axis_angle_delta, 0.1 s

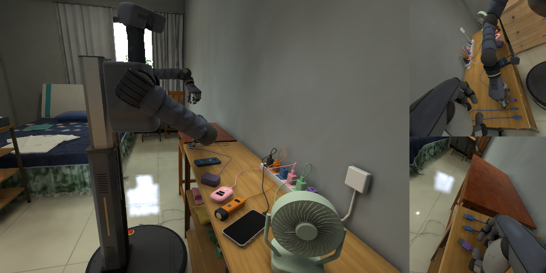R 333 289 19, -10 5 -99, 25 97 3, 6, tips 18 32 106, 18 62 108, 7 44 74, -10 40 66, -21 39 59. L 328 390 272, 0 0 -100, -46 89 0, 10, tips 17 -30 106, 17 -65 108, 6 -44 74, -10 -40 66, -21 -39 60. Base. Camera 182 -942 442, 17 95 -28, 99 -17 3

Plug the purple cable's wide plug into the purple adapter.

right position: 0.0 -0.3 -0.7; rotation: 0.00 0.00 -1.00 4.5; gripper: 0.6; thumb: 0.0 0.0 -0.1; index: -0.1 -0.1 0.0; middle: 0.0 0.0 0.0; ring: 0.0 0.0 0.0; little: 0.0 0.0 0.0
left gripper: 1.0; thumb: 0.0 0.1 0.1; index: 0.0 0.0 0.0; middle: 0.0 0.0 0.0; ring: 0.0 0.0 0.0; little: 0.0 0.0 0.0
base: 0.0 0.0 0.0
